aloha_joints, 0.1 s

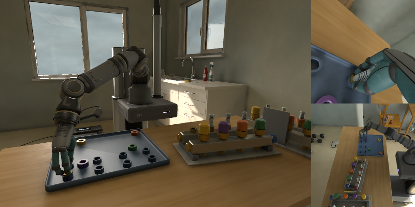R joints 17 67 -45 62 79 42 -59, 560 -371 39, 0 0 -100, 93 -38 0, 12, tips 13 25 105, 20 49 106, 5 51 105. Torso joints 573. Base. Camera 1050 -328 307, -90 39 -21, 39 92 0
[0.304, 1.167, -0.790, 1.085, 1.382, 0.728, -1.027, 0.15, 0.013, 0.025, 0.105, 0.020, 0.049, 0.106, 0.005, 0.051, 0.105, 0.573, 0.000, 0.000, 0.000]

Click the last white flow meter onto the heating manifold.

[0.301, 1.161, -0.795, 1.086, 1.377, 0.733, -1.022, 0.00, 0.013, 0.030, 0.105, 0.020, 0.047, 0.106, 0.005, 0.046, 0.105, 0.573, 0.000, 0.000, 0.000]
